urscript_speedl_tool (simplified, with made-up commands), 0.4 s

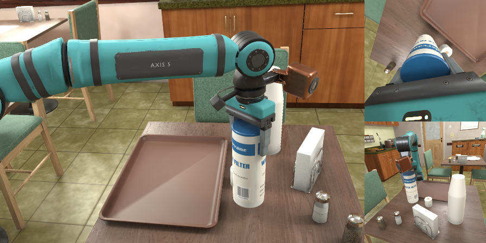R 125 482 740, 0 100 0, -62 0 78, 80. Camera 1438, -4 49 87, 100 8 0

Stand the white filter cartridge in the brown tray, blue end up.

speedl(in_tool([0.162, 0.162, 0.013, 0.00, 0.00, 0.00]), a=5)
rq_move(89)
